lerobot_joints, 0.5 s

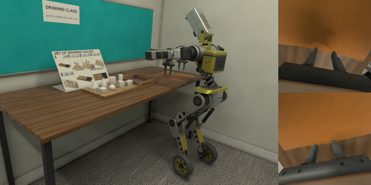R joints 93 49 -98 93 92 -84 -65, 480 -251 52, 0 0 -100, 95 32 0, 44. L joints 80 27 -84 110 83 -95 11, 376 57 52, 0 0 -100, -95 -31 0, 44. Torso joints 331. Base. Camera -960 1398 437, 76 -57 -31, -59 -81 5
{"right_j1.pos": 92.8, "right_j2.pos": 49.0, "right_j3.pos": -98.5, "right_j4.pos": 93.0, "right_j5.pos": 91.5, "right_j6.pos": -83.7, "right_j7.pos": -65.0, "right_grip.pos": 40, "left_j1.pos": 80.3, "left_j2.pos": 27.0, "left_j3.pos": -84.0, "left_j4.pos": 110.4, "left_j5.pos": 82.7, "left_j6.pos": -94.5, "left_j7.pos": 10.9, "left_grip.pos": 40, "t1.pos": 331.4, "forward.pos": 0.0, "left.pos": 0.0, "turn_left.pos": 0.0}

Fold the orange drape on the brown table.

{"right_j1.pos": 89.7, "right_j2.pos": 48.2, "right_j3.pos": -101.6, "right_j4.pos": 91.8, "right_j5.pos": 89.4, "right_j6.pos": -78.2, "right_j7.pos": -65.0, "right_grip.pos": 40, "left_j1.pos": 76.4, "left_j2.pos": 27.0, "left_j3.pos": -87.2, "left_j4.pos": 109.2, "left_j5.pos": 77.6, "left_j6.pos": -90.8, "left_j7.pos": 10.0, "left_grip.pos": 40, "t1.pos": 330.9, "forward.pos": -0.2, "left.pos": 0.0, "turn_left.pos": 0.0}
